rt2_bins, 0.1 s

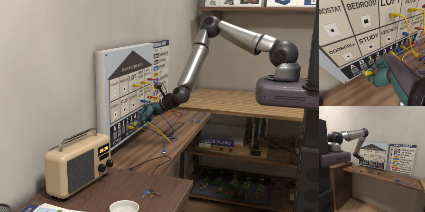R 657 132 162, 50 48 -72, 69 -72 0, 1, tips 15 36 124, 16 59 125, 7 45 63, -10 43 56, -22 42 51. Base. Camera 57 1600 624, 31 -92 -24, -95 -32 1

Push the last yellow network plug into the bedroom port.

0 129 124 139 127 128 114 255 128 128 128 128 128 128 128 128 128 128 128 128 128 128 128 128 128 128
